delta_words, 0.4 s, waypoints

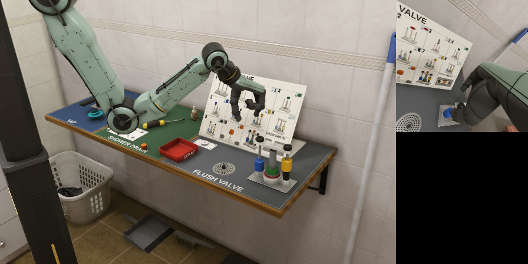R 138 566 1185, 1 100 0, 92 -1 40, 31, tips 19 21 148, 20 91 150, 8 52 89, -13 48 80. Base. Camera 802, -3 47 88, 100 6 0

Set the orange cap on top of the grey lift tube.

R left 117 up 19 away 86 cw 6 tipleft 1 open 1t500500500i500500500m500500501r500500500 B500500500
